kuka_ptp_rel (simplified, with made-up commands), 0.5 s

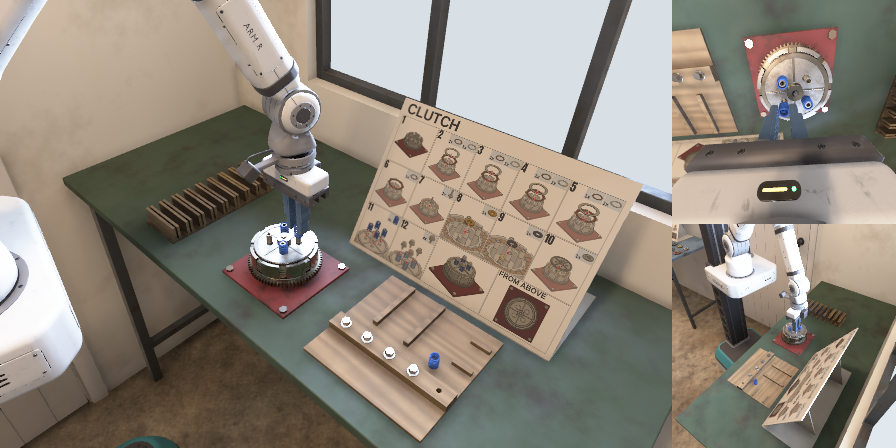R joints 4 39 114 0 27 -16, 541 -31 114, 0 0 -100, -20 98 0, 15. Torso joints 591. Camera 188 -643 672, 45 64 -62, 82 -57 1

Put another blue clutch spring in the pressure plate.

PTP_REL {A1 -0.11, A2 1.94, A3 -0.24, A4 -0.01, A5 -1.60, A6 0.10}
GRIP(24.9)
